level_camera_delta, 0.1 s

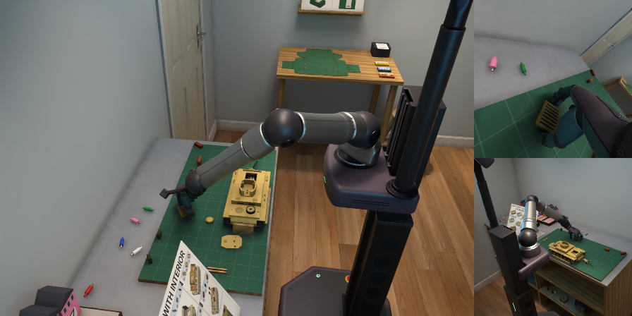R -183 976 1055, 0 100 0, -41 0 91, 68, tips 15 6 124, 23 88 126, 6 88 125, -10 40 66, -21 39 60. Base. Camera 1010, 0 58 82, 100 0 0

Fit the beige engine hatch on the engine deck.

R500500500500500500478t501512500i500489500m500488500r500500500l500500499 B500500500
